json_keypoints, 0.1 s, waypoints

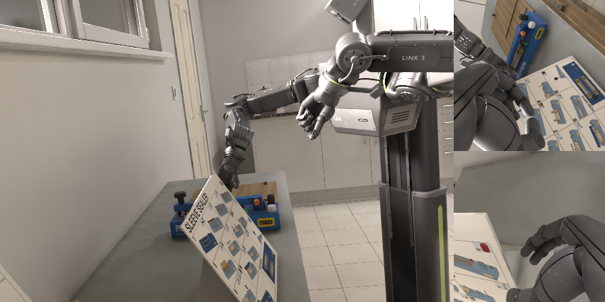R 537 -55 201, 16 83 -54, 74 -46 -50, 36, tips 13 15 104, 20 64 105, 5 64 105, -8 34 56, -18 33 50. L 471 269 368, 57 -2 -82, 34 92 21, 0, tips 15 -31 91, 16 -48 92, 6 -37 62, -8 -34 56, -18 -33 50. Base. Camera 1009 1031 535, -40 -90 -18, -90 42 -13
{"right": {"points": [518.4, -154.3, 264.7, 516.7, -41.7, 214.5, 558.1, -67.6, 186.6], "thumb": [12.5, 14.9, 104.1], "index": [20.5, 63.7, 104.8], "middle": [5.1, 63.7, 105.0], "ring": [-8.0, 33.7, 55.8], "little": [-17.6, 33.0, 49.8]}, "left": {"points": [402.3, 271.7, 466.1, 474.2, 278.1, 369.7, 467.4, 259.7, 365.5], "thumb": [14.8, -31.0, 90.7], "index": [16.0, -47.6, 92.0], "middle": [5.6, -36.8, 62.4], "ring": [-8.5, -34.0, 55.5], "little": [-18.3, -33.2, 50.2]}, "base": [0.0, 0.0, 0.000]}

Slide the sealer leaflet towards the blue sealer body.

{"right": {"points": [523.2, -127.8, 246.6, 521.7, -15.3, 196.3, 562.9, -41.2, 168.4], "middle": [5.7, 62.9, 105.0], "ring": [-8.0, 33.7, 55.9], "little": [-17.5, 33.0, 49.9]}, "left": {"points": [402.6, 271.6, 465.8, 474.5, 278.7, 369.5, 467.9, 260.3, 365.3], "thumb": [14.8, -31.1, 90.7], "index": [16.0, -47.7, 92.1], "middle": [5.5, -36.8, 62.5], "ring": [-8.5, -34.0, 55.6], "little": [-18.2, -33.2, 50.2]}, "base": [-0.1, -0.2, -0.001]}
